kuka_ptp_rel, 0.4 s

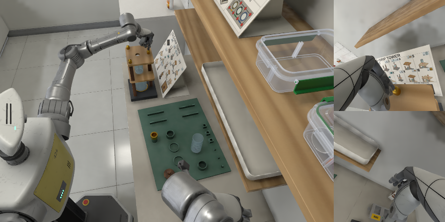R joints 92 58 -48 87 -107 96 -135, 657 -172 528, 0 0 -100, 100 0 0, 104, tips 9 -10 133, 25 112 135, 7 113 135, -11 113 131. L joints -24 83 40 92 65 -75 33, 412 824 351, 1 0 -100, -73 -68 -1, 0, tips 22 -47 87, 19 -50 134, 7 -47 80, -10 -43 72. Torso joints 796. Base. Camera 510 -341 1200, 1 62 -78, 100 -1 0

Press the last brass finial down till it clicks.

R: PTP_REL {A1 -0.19, A2 0.38, A3 0.16, A4 0.39, A5 0.15, A6 -0.05, A7 0.05}
L: PTP_REL {A1 0.33, A2 1.38, A3 2.53, A4 -0.46, A5 1.10, A6 -2.71, A7 -0.65}
L: SET_index({index_x 0.2, index_y 2.1, index_z -0.8})
